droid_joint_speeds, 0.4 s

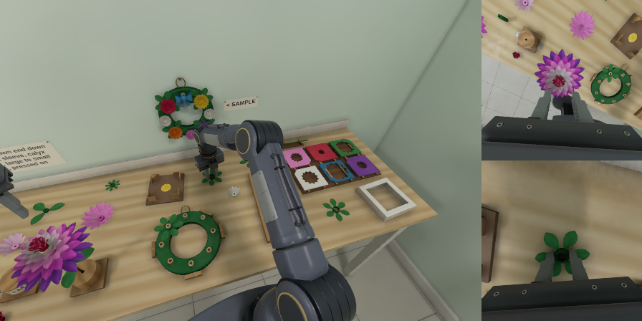R joints 1 64 -1 56 -22 61 5, 636 -208 17, 0 1 -100, 9 -100 -1, 27. L joints -20 13 -17 80 -16 88 15, 447 268 343, 0 0 -100, 20 -98 0, 36. Torso joints 507. Base. Camera 45 -38 722, 62 -33 -72, -47 -88 0

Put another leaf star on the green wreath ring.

[-0.03, -0.08, 0.01, 0.00, 0.01, 0.08, 0.00, 0.79, 0.00, 0.00, 0.00, 0.00, 0.00, 0.00, 0.00, 0.67, 0.000, 0.000, 0.000, 0.000]
